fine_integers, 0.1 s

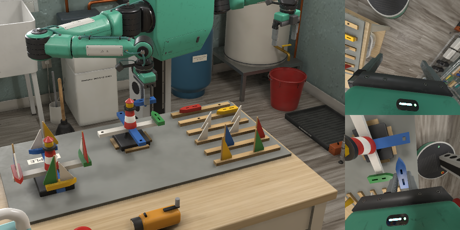R 359 -373 965, 0 1 -100, -97 24 0, 25. L 470 261 1094, 0 1 -100, 0 100 1, 110. Base. Camera 1748 -1349 1833, -68 55 -48, 62 78 1
35936,-37278,96546,-19270,24720,30,2544,47045,26122,109442,0,-31380,-91,11000,0,0,0

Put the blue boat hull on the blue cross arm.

33561,-41769,96460,-19285,24758,9,0,47001,26082,109481,2,-31389,-107,11000,-4,-2,5
